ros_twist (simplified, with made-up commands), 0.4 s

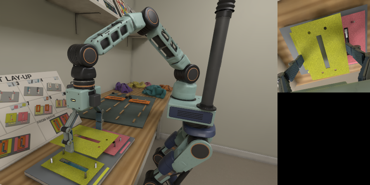R 337 488 76, -1 0 -100, -5 -100 0, 131. Base. Camera 47 845 359, 29 -93 -24, -95 -31 6

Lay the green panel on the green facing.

twist: {linear: {x: 0.000, y: 0.143, z: -0.072}, angular: {x: -0.01, y: 0.01, z: -0.05}}
gripper: {position: 0.127}
cmd_vel: {linear: {x: 0.000, y: 0.000}, angular: {z: 0.000}}
